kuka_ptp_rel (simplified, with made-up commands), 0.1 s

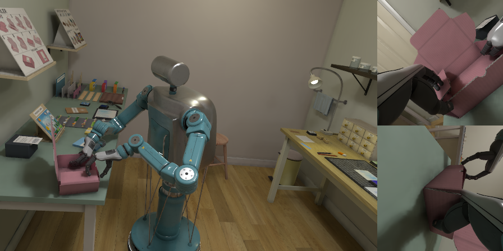R joints 40 28 -45 114 20 -56 -39, 568 -83 828, 75 -15 -65, 20 98 1, 5, tips 14 36 124, 21 56 124, 4 57 124. L joints 59 46 -63 130 12 -76 65, 533 137 884, 36 -7 -93, -92 16 -37, 45, tips 17 -15 125, 21 -77 125, 5 -72 125. Torso joints 221. Base. Camera 912 1225 1570, -57 -74 -34, -82 56 16

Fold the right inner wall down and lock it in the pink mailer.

R: PTP_REL {A1 -0.02, A2 0.02, A3 0.00, A4 -0.04, A5 0.01, A6 0.07, A7 -0.01}
R: GRIP(0.0)
R: SET_thumb({thumb_x -0.4, thumb_y -4.1, thumb_z 2.5})
R: SET_index({index_x 0.5, index_y 2.2, index_z 1.4})
L: PTP_REL {A1 1.77, A2 1.61, A3 0.87, A4 -1.57, A5 7.07, A6 3.19, A7 -3.62}
L: GRIP(44.9)
L: SET_middle({middle_x -0.1, middle_y -2.1, middle_z -0.1})
